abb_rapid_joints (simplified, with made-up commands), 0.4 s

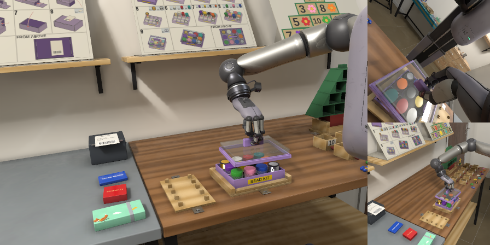R joints 100 32 66 85 -46 -91 -120, 426 -80 112, -1 0 -100, -96 27 0, 7, tips 13 29 105, 20 50 105, 5 48 105, -9 37 47. Torso joints 765. Base. Camera -98 452 367, 83 -50 -26, -53 -84 -7
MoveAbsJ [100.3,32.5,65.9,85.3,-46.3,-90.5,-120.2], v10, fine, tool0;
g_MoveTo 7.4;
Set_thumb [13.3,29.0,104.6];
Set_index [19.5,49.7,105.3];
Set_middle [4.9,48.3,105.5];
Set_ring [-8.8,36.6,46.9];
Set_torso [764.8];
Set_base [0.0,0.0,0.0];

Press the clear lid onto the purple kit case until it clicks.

MoveAbsJ [98.9,29.4,65.7,83.4,-46.4,-89.1,-120.4], v50, fine, tool0;
g_MoveTo 0.0;
Set_thumb [13.5,41.3,100.6];
Set_index [19.0,44.4,103.1];
Set_middle [4.8,41.2,102.4];
Set_ring [-8.8,35.8,47.4];
